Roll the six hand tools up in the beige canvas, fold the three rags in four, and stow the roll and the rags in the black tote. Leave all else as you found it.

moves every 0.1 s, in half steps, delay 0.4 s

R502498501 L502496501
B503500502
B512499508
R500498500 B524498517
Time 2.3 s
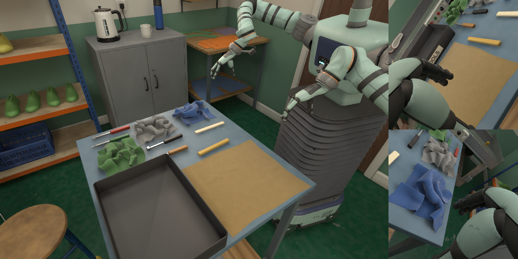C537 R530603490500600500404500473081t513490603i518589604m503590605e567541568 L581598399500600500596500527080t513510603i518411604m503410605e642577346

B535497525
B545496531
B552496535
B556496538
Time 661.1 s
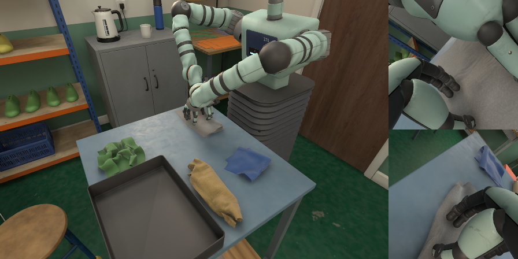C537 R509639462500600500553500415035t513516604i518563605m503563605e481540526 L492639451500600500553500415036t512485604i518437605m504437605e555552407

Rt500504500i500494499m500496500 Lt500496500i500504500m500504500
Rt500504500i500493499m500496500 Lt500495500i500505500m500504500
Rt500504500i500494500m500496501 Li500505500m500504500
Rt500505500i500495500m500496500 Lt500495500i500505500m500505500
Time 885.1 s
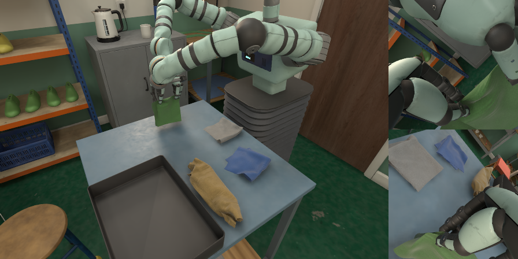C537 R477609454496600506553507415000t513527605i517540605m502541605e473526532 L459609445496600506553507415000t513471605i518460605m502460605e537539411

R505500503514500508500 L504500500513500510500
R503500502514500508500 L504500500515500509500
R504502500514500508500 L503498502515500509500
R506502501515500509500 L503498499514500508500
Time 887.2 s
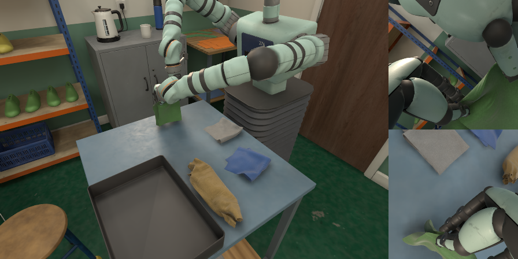C537 R478611455478591534548541423000t513527605i517539605m502541605e484517514 L460611446479591535548541422000t513471605i518460605m502460605e544553397

R518512478 L516512477502500504500
R523516470503500502500 L521514470503500502500
R528518466503500502500 L528518463503500502500
R531518461503500502500 L530518460503500502500
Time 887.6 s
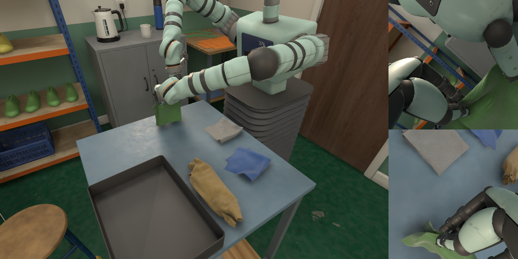C537 R479612454478591535548541423000t513527605i517539605m502541605e485517514 L460612446479591535548541422000t513471605i518460605m502460605e544553397

R530518460 L530516460503500502500
R529518461502500501500 L528516459503500502500
R527518465503500502500 L525518464503500502500
R524518468502500504500 L522518469503500502500
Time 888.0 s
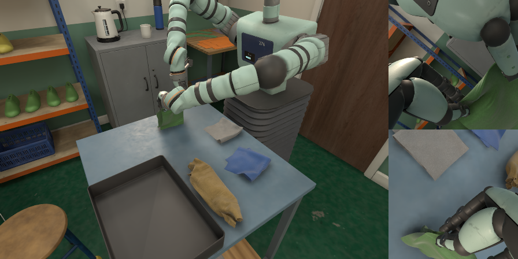C537 R483616447477590537548544424000t513527605i517539605m502541605e488520506 L465616438477590537547544424000t513471605i518460605m502460605e549557392

R521520473502500504500 L520518472503500502500
R519520477503500502500 L517518476505500503500
R516516482503500502500 L515516479
R513510487e501524487 L511510486502500501500
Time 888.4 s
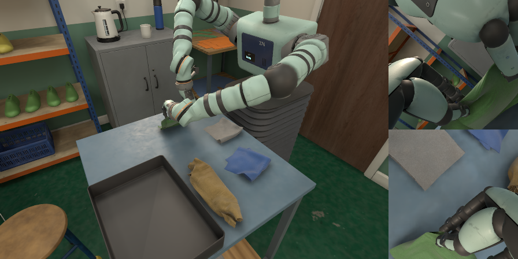C537 R489620439475588540547547425000t513527605i517539605m502541605e492525497 L470620430475588540547547425000t513471605i518460605m502460605e555561386

hold
R503500502
hold
hold
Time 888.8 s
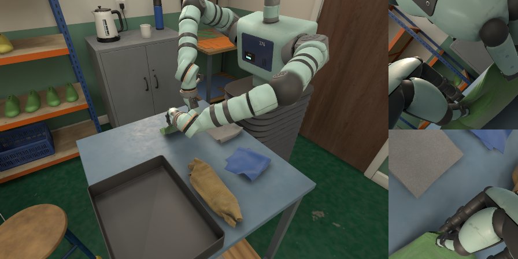C537 R492624434473586543546550427000t513527605i517539605m502541605e496531490 L474625425474587542546550426000t513471605i518460605m502460605e559565384

hold
Re492512502
Re475524510
Re462536516
Re455546524
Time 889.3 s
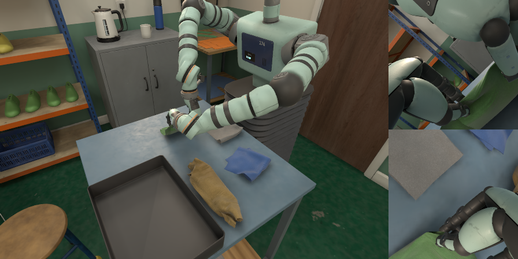C537 R493625433473587542546550427000t513527605i517539605m502541605e496532489 L474625424474587542546550426000t513471605i518460605m502460605e559566383

Re457550523 L499498502
Re463552522
Re466560521
R504498500e475556513 L503496499
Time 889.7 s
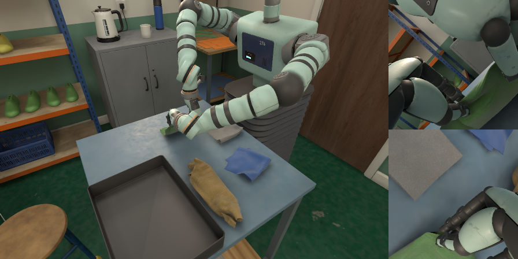C537 R493625433473587542546550427000t513527605i517539605m502541605e492535492 L474625424474587542546550427000t513471605i518460605m502460605e559566383

R508504495502502501500e496538495 L507502493502500501500
R513508487503502502500 L512506484503500502500
R517510480504500505500 L515508476504500505500
R519514477504500505500 L516514474504500505500
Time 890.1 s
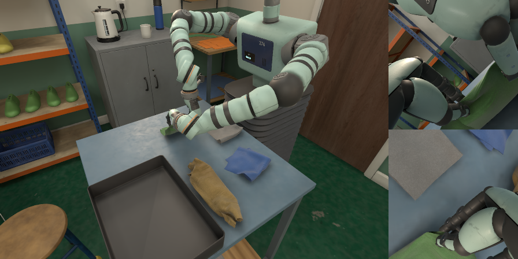C537 R493625433473587542546550427000t513527605i517539605m502541605e482548497 L474625424474587542546550427000t513471605i518460605m502460605e559566383

R519518477503500502500 L517518476505500503500
R517520480503500502500 L516518477
R516522482 L513520480503500502500
R516520482502500501500 L513520480
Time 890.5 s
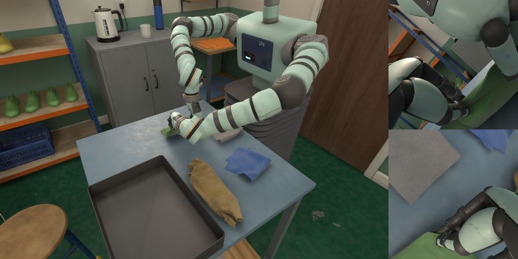C537 R495627430472585545545553428000t513527605i517539605m502541605e485551494 L476627421472585544545552428000t513471605i518460605m502460605e561568382

R516520482 L513518482
R514520485 L512518484
R512516489 L510514487
R509510494 L508508491
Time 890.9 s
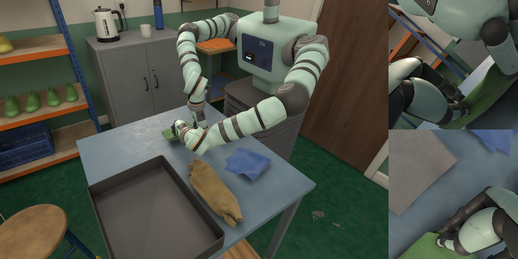C537 R498632425471583547544556429000t513527605i517539605m502541605e491556487 L480632415471583547544555429000t513471605i518460605m502460605e564573381

R506504499
hold
L499498502
hold
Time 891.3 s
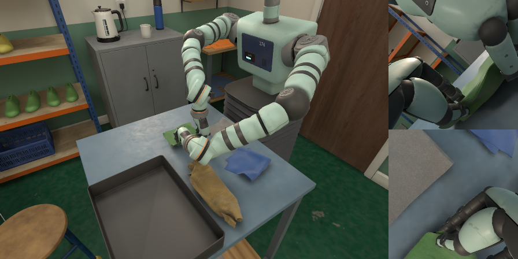C537 R500636420471583548544556430000t513527605i517539605m502541605e497561483 L482636411470583547544556430000t513471605i518460605m502460605e565576381

hold
R502494504t503529487i498484491m503492495 L501494503t503472487i498517491m502507496
R502492504t501517494i500496497m502500498 L501490503t502484494i499505497m502499499
R502490504t500500499i500513501m500513500 L500488504t500501499i500488501m501487501
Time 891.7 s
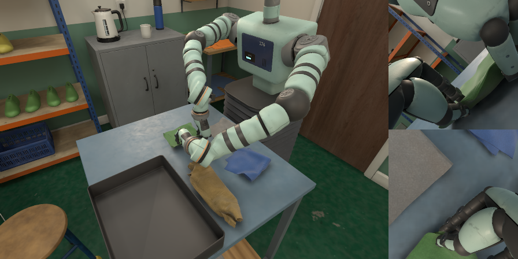C537 R501637420470583548544556430000t513527605i517539605m502541605e498562482 L483637411471583547544556430000t513471605i518460605m502460605e565577381

R504490505t499491500i500520501m499515500 L500488504t500510500i500481501m500484501
R502490504t499488500i499520500m499516499 L501488503t499514500i500481500m501482500
R501490503i500512500m499510500 L501490503t500511500m501489500
Rt500496500i500504500m499505500 Lt500504500i500496499m501495500
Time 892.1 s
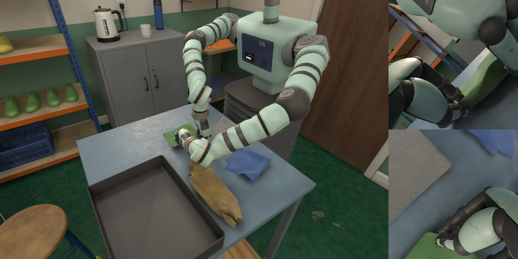C537 R501636420470583548544556430001t514528605i518540605m506542605e497561482 L483636411471583547544556430000t513471605i517459605m502459605e565576381

Rm500501500
R502494501497500501500i500499500 L503494499498500499500i500501500
R504492498496500500500 L505492496497500498500
R506488494493500496500 L509488494493500496500m500501500
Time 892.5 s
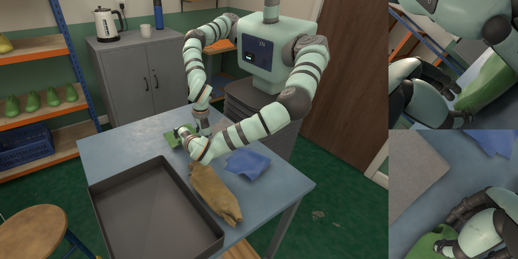C537 R501635420470583548544556430029t513519604i518561605m504560605e497560482 L482635411470583547544556430029t513482604i517439605m503440605e566575381

R507486493488500493500 L510484492490500494500
R510482492486500492500 L509480494486500492500
R509478494485500491500 L507478493485500491500
R508476495483500489500 L506476494483500489500
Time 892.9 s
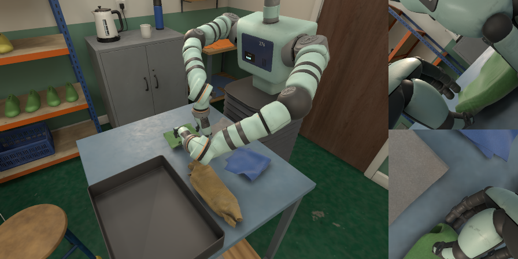C537 R501634419471584546544555429031t513518605i518561605m504561605e497560483 L483634410471584546544555429031t513482604i517439605m504439605e566574380

R504476498481500488500 L504476498481500488500
R502476501478500486500 L503476502478502486500
R502478504479500485500 L502476504478502486500
R502484504487500490500 L500482504486500492500
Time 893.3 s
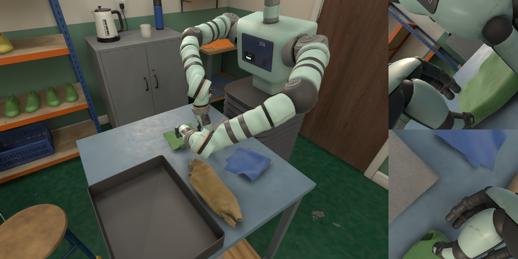C537 R503631416476589538547545424031t513518605i518561605m504561605e493559485 L484631407476589538547545424030t513482604i517439605m504440605e567567379

R501494503
hold
hold
R496494510496500500500t500497500i500503500m500503500 L504494500500498500500t500498500i500502500m500501500
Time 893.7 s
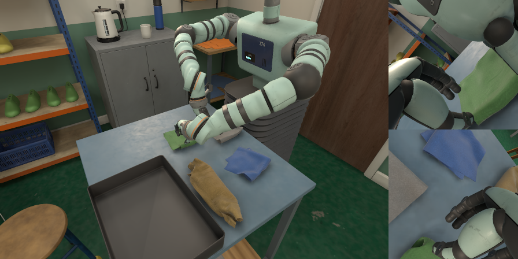C537 R504627415485596524551528419031t513518605i518561605m504561605e486558492 L485627406485596524550528418030t513482604i517439605m504440605e565557379

R488490519490500496500t500492500i500508500m500508500 L508490498500494500500t500494499i500503499m500502499
R480488528486502492500t500491500i500509500m500509500 L512486496502490501500t500499500i500501500m500501500
R476488535483502489500t500493500 L516484493502488501500
R468484541480500487500 L522482488501484503500
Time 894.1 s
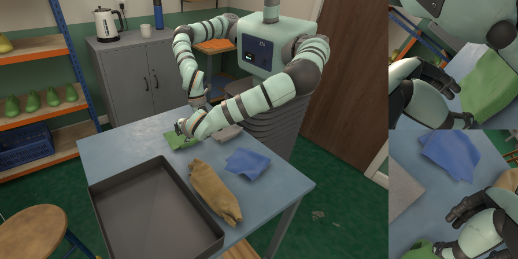C537 R504626415486597522551526418031t513518605i518561605m504561605e484558494 L485626406486596522551526418030t513482604i517439605m504440605e565555380

R461482548476500485500 L527478484502482504500
R457482554473502483500 L527476484505480503500
R456482555471502482500 L527476484503478502500
R456480555471502482500 L527474484502478504500
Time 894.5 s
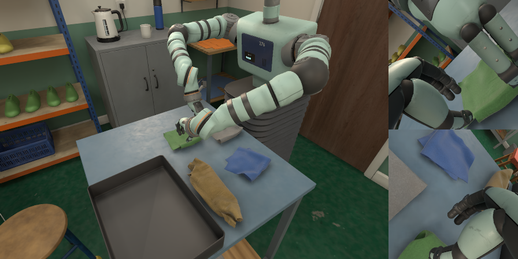C537 R500625419491599513551515416048t513510605i518569605m504570605e478559502 L487624404484596522556527422026t513480604i517441605m504441605e569553378

R457482554473502483500 L528476482502480504500
R458484552473502483500 L529478480503480502500
R457484551474504484500 L530480481503478502500
R459486547478508486500 L535488482504474505500
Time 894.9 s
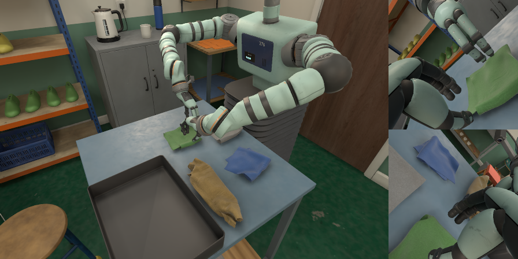C537 R490621431505599489551488415050t513508605i518570605m504571605e466567528 L494619399477595521568531434027t513480604i517441605m504441605e583549373

R464486543480512490500 L539494482503472507500
R464488539485516493500 L543500480503470507500
R465490537487520494500 L547506482503468507500
R466490536487522494500 L547508482502468508500
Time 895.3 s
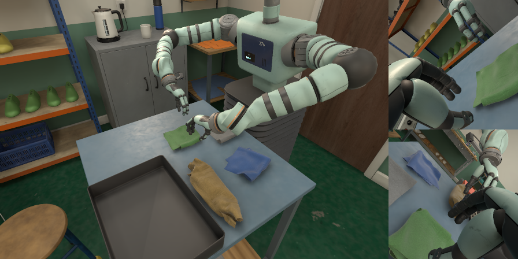C537 R482617440515595471547468418050t513508605i518570605m504571605e465575543 L499616395473594519577533445027t513480604i517441605m504441605e591547372

R466488536487520494500 L547508482502468508500
R463490536488520497500 L548508480503468507500
R465490534488522497500 L546508479503468507500
R467488534489522495500 L544510482502470504500
